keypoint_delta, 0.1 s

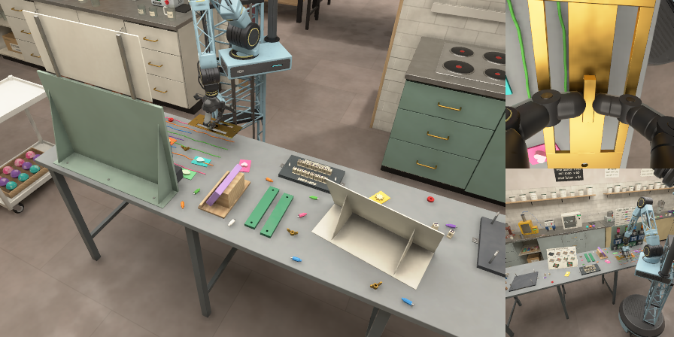R -195 1084 1547, 1 100 4, 49 -4 87, 6, tips 0 -16 157, 30 126 155, 0 13 160, -30 126 155. Base. Camera 1192, -1 66 75, 100 1 0

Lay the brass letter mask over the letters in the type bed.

R550497473503501502497501493t500512493i500500500m500480487r500500500 B500500500
